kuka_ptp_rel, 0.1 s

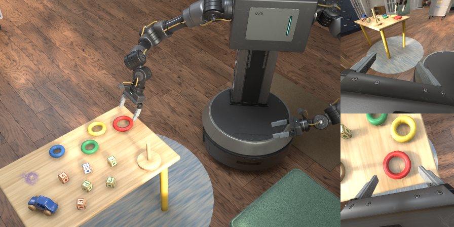R joints -26 52 31 105 -69 -50 -63, 341 -651 533, 31 -34 -89, -74 -67 0, 110. L joints 60 38 -128 99 19 18 -153, 384 65 508, 1 -95 -33, -95 9 -31, 110. Torso joints 487. Camera 1736 -315 1896, -71 -6 -70, -9 100 0

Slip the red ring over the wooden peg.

R: PTP_REL {A1 0.58, A2 -0.27, A3 -0.79, A4 -1.33, A5 1.68, A6 -0.01, A7 -1.92}
